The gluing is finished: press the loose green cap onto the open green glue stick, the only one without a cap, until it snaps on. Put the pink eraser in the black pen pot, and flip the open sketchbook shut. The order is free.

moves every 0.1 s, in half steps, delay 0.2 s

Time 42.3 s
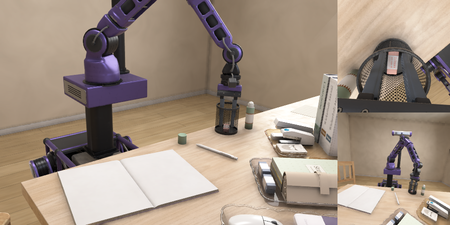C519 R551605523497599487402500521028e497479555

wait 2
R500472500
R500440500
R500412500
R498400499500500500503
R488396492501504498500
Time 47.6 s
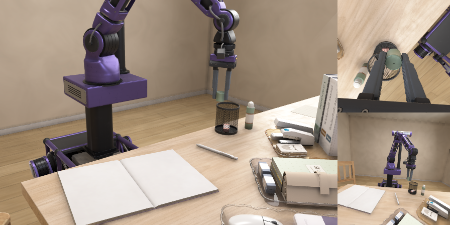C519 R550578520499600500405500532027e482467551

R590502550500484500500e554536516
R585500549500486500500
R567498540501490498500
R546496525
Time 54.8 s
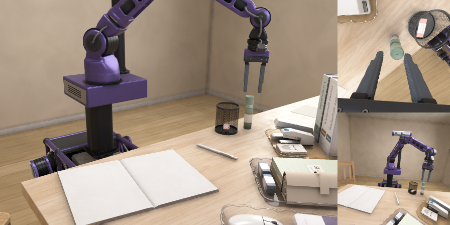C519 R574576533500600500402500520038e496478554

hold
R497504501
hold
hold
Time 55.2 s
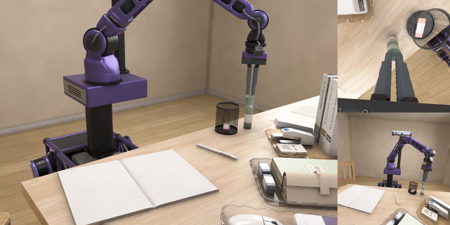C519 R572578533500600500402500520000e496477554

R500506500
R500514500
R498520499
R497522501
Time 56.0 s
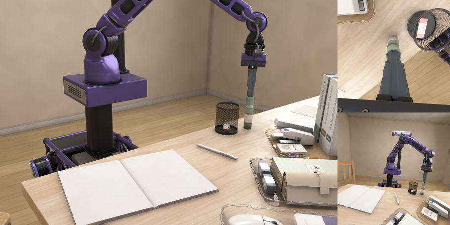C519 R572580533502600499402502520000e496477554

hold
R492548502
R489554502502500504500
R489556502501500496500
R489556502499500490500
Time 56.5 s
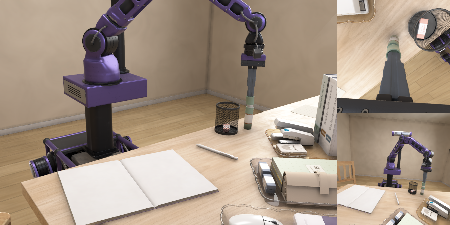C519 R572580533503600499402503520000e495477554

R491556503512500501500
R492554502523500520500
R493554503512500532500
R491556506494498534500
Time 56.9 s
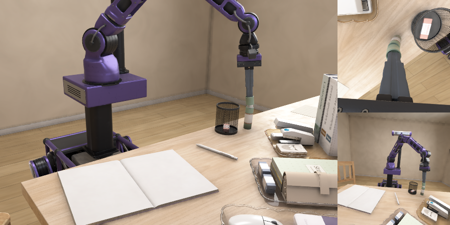C519 R572580533507600505402506521000e494476551

R489556505480498520500
R489556502477500499500
R487556501491500485500
R488556499511498483500
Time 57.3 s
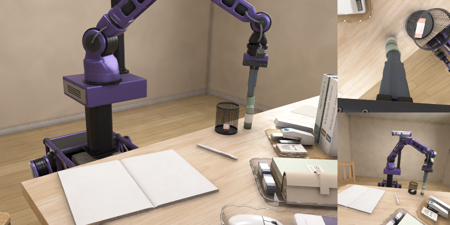C519 R572580533498600495402499520000e497477556

R489556498526498500500
R492554502528500519500
R492556504512500532500
R491556506493500536500
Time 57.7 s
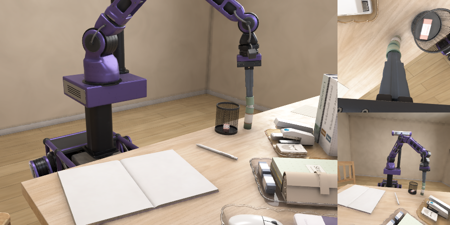C519 R572580533509600503402508520000e493476550

R491558506480500520500
R489558502477498499500
R487558501491498485500
R488556499511500483500e483490482
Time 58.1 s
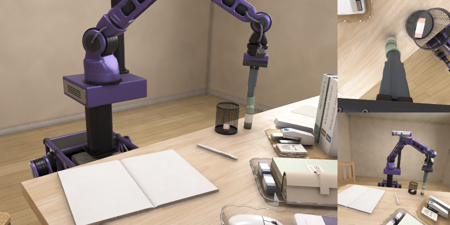C519 R572580534498600495402499521000e497477556

R489556498526500500500e504518457
R492556502528498519500e532548452
R492556504512498532500
R489556505493500536500
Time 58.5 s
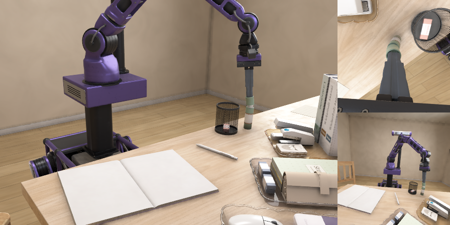C519 R572580533509600503402508520000e494476551

R489558505480500520500
R489558502477500499500
R489558502493500486500
R491558499511498483500
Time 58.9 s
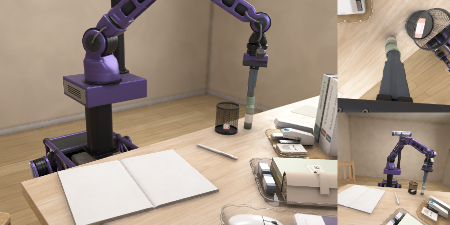C519 R572580534501600493402502521000e497477557

R488556497524498499500
R489556502527498520500
R492556504514500533500
R491558506493500536500
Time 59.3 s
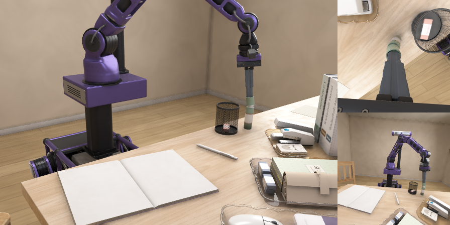C519 R572580533510600503402509520000e493476550

R489558505480500520500
R489558502477500502500
R490558501495500497500
R490558501513498502500
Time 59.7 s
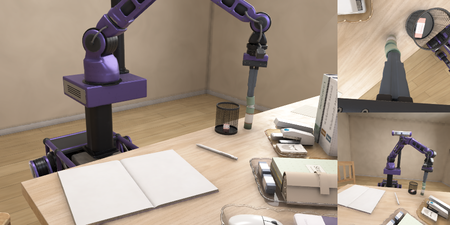C519 R572580533499600495402500521000e497477556

R488558499514500504500
R489556502507500507500
R491556503
hold
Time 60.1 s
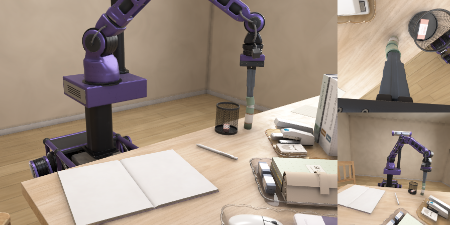C519 R572580533505600499402505520000e495476553

hold
R489558502500500500500
R489558502500500493500
R489558502511500502500
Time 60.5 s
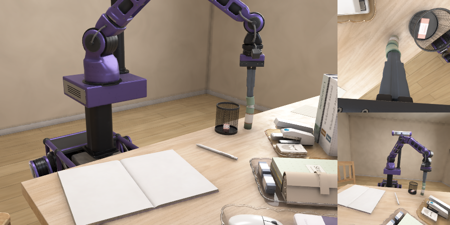C519 R572580533505600499402506520000e494475553

R492558502523498520500
R491558503514498533500
R489558505495500537500
R489560505480500523500
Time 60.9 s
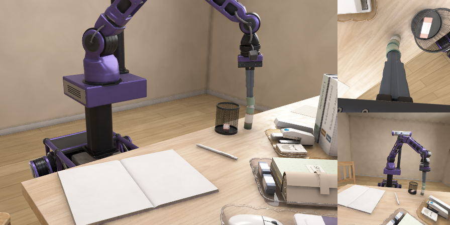C519 R572580533506600506402505520000e495478549

R489560502476500501500
R487560501490500486500
R490560501511498483500
R489558498526498498500
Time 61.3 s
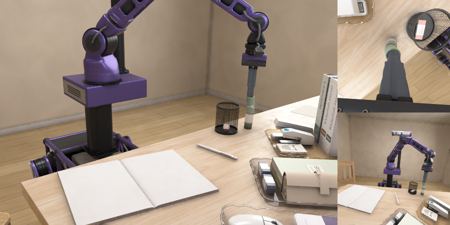C519 R572580534503600492402505520000e495475556

R489558502528498519500
R491558503514500533500
R491560503495500537500
R489560505480500523500
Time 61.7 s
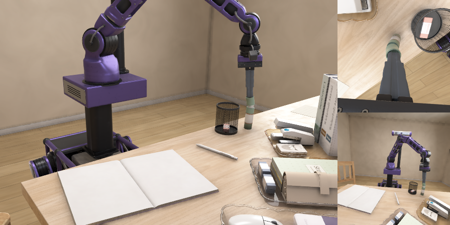C519 R572580533506600506402505520000e495478549

R489562502474500502500
R504504498504500501510
R504504498507500504505
hold
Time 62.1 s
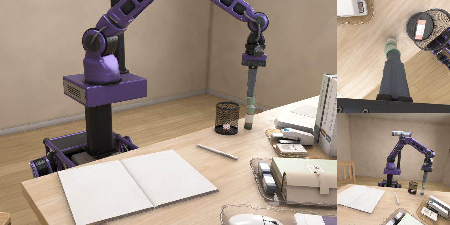C519 R572580534499600496402500521005e496478554

hold
R501508496
hold
hold
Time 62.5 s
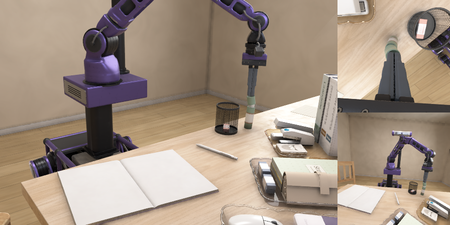C519 R573580533499600496402500521000e496478554

hold
R497506498
R495504497
R494502498504500501500
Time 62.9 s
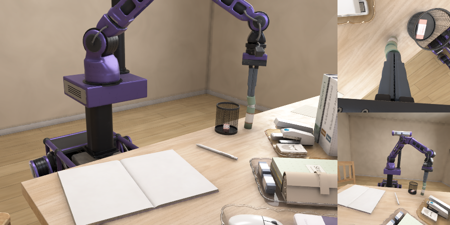C519 R573580533499600496402500521000e497478554

R496498499507500500500
R497496498507500500500
R498492499503500499525
R497490498
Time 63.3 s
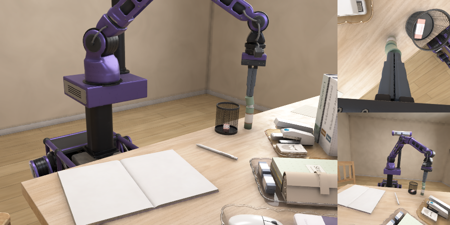C519 R572579533499600500402499521000e496478552

R497490498500500500540
R498494499
hold
hold
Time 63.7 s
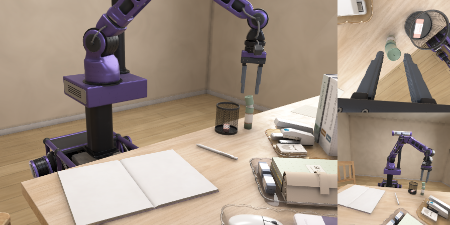C519 R571577533499600500402499521048e494477552

hold
hold
R500502500500500493500
R498504499500500486497
R498502499498500477500
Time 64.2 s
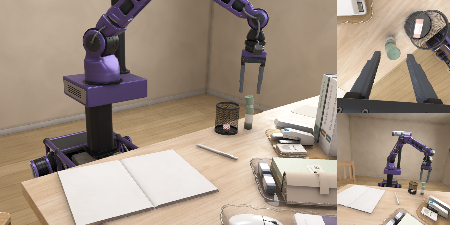C519 R571577533500600500402500521048e494476552

R498504499498500474497
R498508499500500478500
R502514501501500484500
R504524501
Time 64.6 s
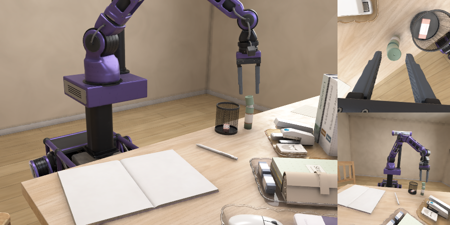C519 R571578533517598499404517521045e487470552

R507532500499500497500
R507536500
R506528499
R503518499
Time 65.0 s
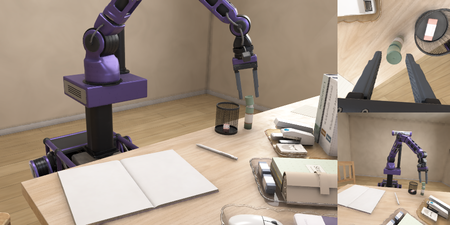C519 R572584533521598499404521521045e489472550

hold
hold
R500500500500500500466
hold
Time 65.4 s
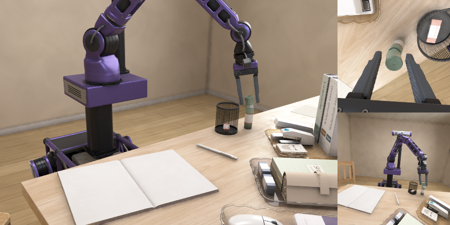C519 R573587533521598499404521521045e490473550

hold
hold
hold
hold
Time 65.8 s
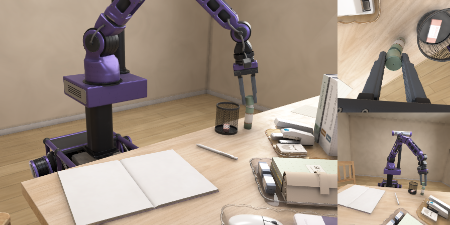C519 R573586533521598499404521521027e490473550

R500502500
R500504500
R500506500501500510500
R500506500501500520500
R498506499501500527500
R497506501500500529500
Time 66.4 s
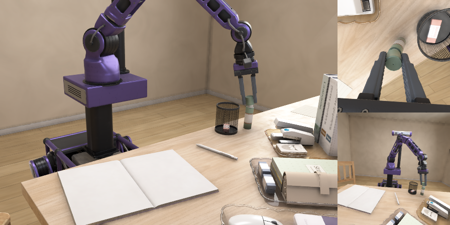C519 R573586533517598499404517521027e492475550

R499506502502500530500
R497504501500500529500
R498502499501500520500
R500498500
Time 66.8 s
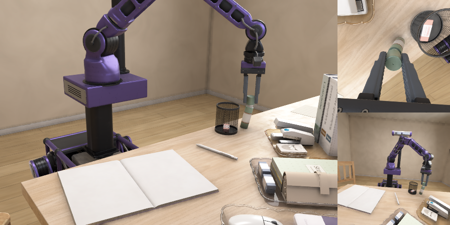C519 R573586533498600500402498521027e500483551

R500492500500500500500
R499488502499500494500
R500490500499500490500
R500494500501500488500
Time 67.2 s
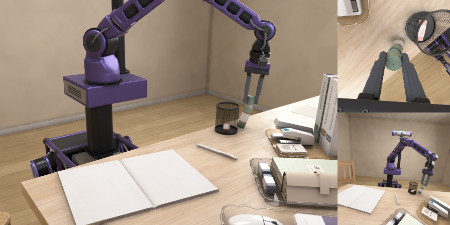C519 R573585533492600500402493521027e500483551

R500496500500500493500
hold
hold
R500498500
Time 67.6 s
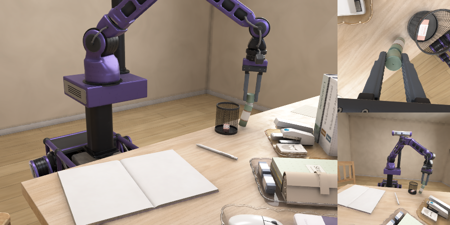C519 R573584533499600500402499521027e498480551

R500500500499500497500
R500502500499500487500
R500504500500500478500
R499506502500500471500
R498508499499500473500
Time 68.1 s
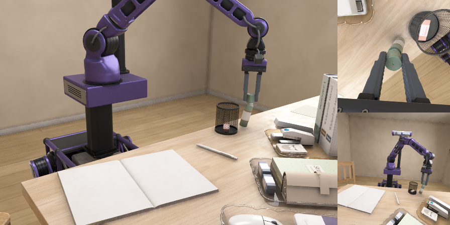C519 R573585533507600499402507521027e495477551

R498506499499500483500
R500506500
R499508502
R499510502
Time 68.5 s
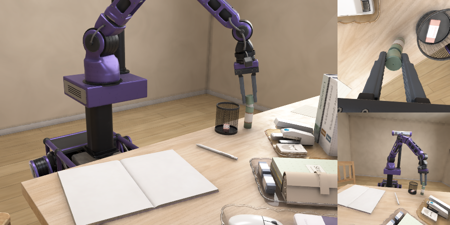C519 R573586532520598499404520521027e490473550

R497514501
R497518501
hold
hold
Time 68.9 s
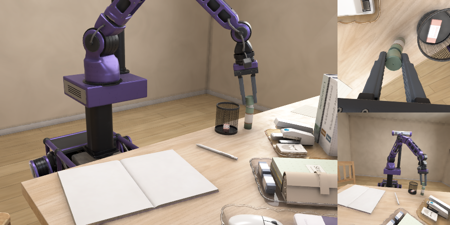C519 R573587533521598499404521521027e490473550

R494524501
R494530501
R494530501501500513500
R494528501502500523500
R493526503502500526500e538532508
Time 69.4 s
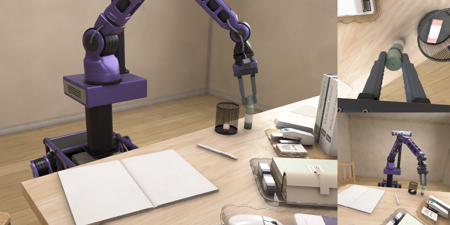C519 R573587533520598499404520521027e491474550

R492524502502500526500
R492524502502498526500
R492522502501498524500
R493520503500500522500
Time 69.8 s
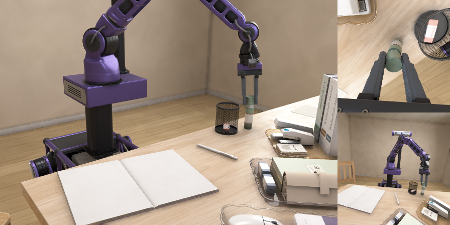C519 R573588532508600499403508521027e496479551

R493520503501500517500
R493520500
hold
hold
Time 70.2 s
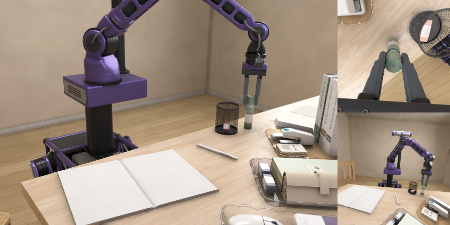C519 R573588533498600499402498520027e500482551

R494520501501500510500
R494520501501500517500
R494520501501500517500
R494520501500500514500
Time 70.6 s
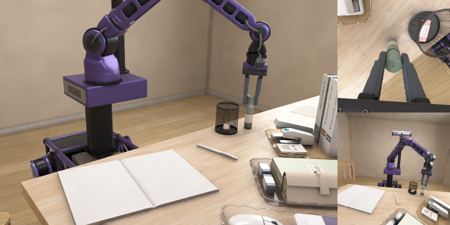C519 R573587533495600500402495520027e502484551

R494516501
R496510499501500503500
R498504499501500498500
R500496500500500493500
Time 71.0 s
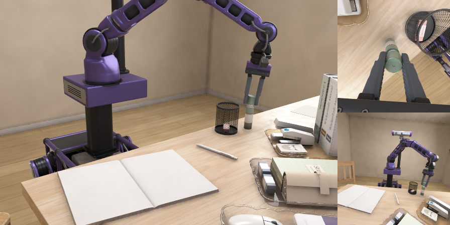C519 R573587533489599500403489520027e503486552

R500492500499500487500
R500488500499500483500
hold
hold
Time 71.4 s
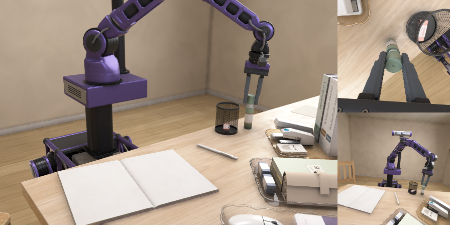C519 R573586533496600500402496520027e499482552

hold
hold
R501492498
R501482498
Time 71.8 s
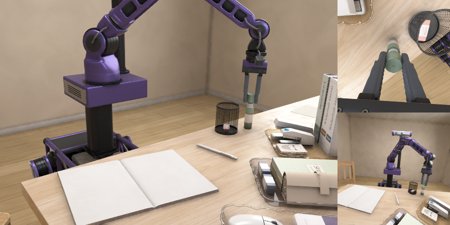C519 R573586533499600500402499520027e499481551

R499478497
R501480498
hold
R499498502
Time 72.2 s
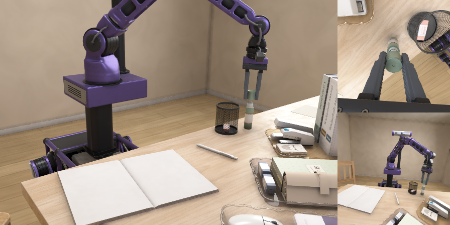C519 R573581532499600500402499520027e497479552

hold
R500500500
R500502500
R500514500
R500524500
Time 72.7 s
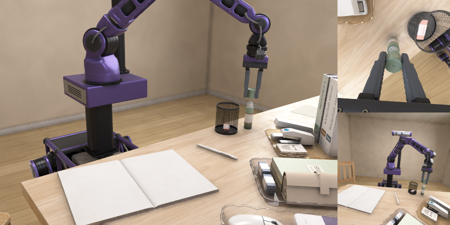C519 R573581532499600500402499520027e497479552

R500518500
hold
hold
hold
